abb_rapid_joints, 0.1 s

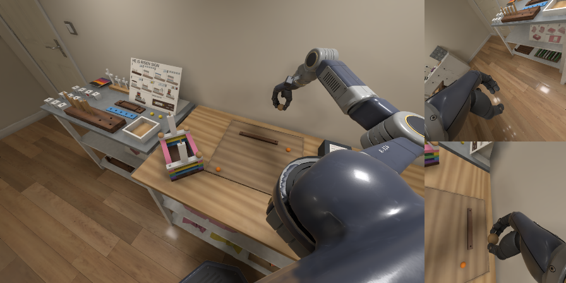R joints 88 91 -77 62 90 -72 -26, 424 -644 254, -15 -13 -98, 99 -7 -14, 21, tips 15 29 124, 24 64 126, 6 66 125, -10 42 57, -22 42 51. L joints 87 55 -50 118 57 -101 12, 386 409 251, 0 0 -100, -99 -17 0, 32, tips 15 -23 124, 23 -70 125, 7 -70 125, -10 -40 66, -22 -39 59. Torso joints 614. Base. Head -34 46. Camera 98 -46 656, 57 -39 -72, -56 -83 0
T_ROB_R: MoveAbsJ [88.4,90.8,-77.4,62.2,90.2,-72.1,-26.3], vmax, fine, tool0;
T_ROB_R: g_MoveTo 21.2;
T_ROB_R: Set_thumb [15.0,28.7,124.0];
T_ROB_R: Set_index [23.6,64.4,125.5];
T_ROB_R: Set_middle [6.5,65.5,125.0];
T_ROB_R: Set_ring [-10.3,41.6,56.6];
T_ROB_R: Set_little [-21.7,41.5,50.9];
T_ROB_L: MoveAbsJ [87.4,55.2,-49.8,117.8,57.2,-101.3,11.9], vmax, fine, tool0;
T_ROB_L: g_MoveTo 31.7;
T_ROB_L: Set_thumb [15.1,-23.5,124.5];
T_ROB_L: Set_index [23.3,-69.8,125.0];
T_ROB_L: Set_middle [6.5,-70.4,125.1];
T_ROB_L: Set_ring [-9.8,-40.1,65.8];
T_ROB_L: Set_little [-21.7,-39.1,59.2];
Set_torso [613.9];
Set_base [0.0,0.0,0.0];
Set_head [-34.4,46.1];

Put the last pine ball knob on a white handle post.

T_ROB_R: MoveAbsJ [87.5,92.6,-73.9,65.2,96.8,-78.2,-37.0], vmax, fine, tool0;
T_ROB_R: g_MoveTo 6.5;
T_ROB_R: Set_thumb [17.0,45.7,119.0];
T_ROB_R: Set_index [22.6,54.9,122.3];
T_ROB_R: Set_middle [6.2,58.0,122.5];
T_ROB_R: Set_ring [-10.5,41.7,56.7];
T_ROB_R: Set_little [-21.1,41.1,51.5];
T_ROB_L: MoveAbsJ [87.2,55.6,-49.5,117.7,57.5,-101.5,12.2], vmax, fine, tool0;
T_ROB_L: g_MoveTo 32.2;
T_ROB_L: Set_thumb [15.2,-23.2,124.3];
T_ROB_L: Set_index [23.3,-69.9,125.0];
T_ROB_L: Set_middle [6.5,-70.7,125.2];
T_ROB_L: Set_ring [-9.9,-40.1,65.8];
T_ROB_L: Set_little [-21.0,-38.9,58.4];
Set_torso [611.6];
Set_base [-0.1,0.0,0.0];
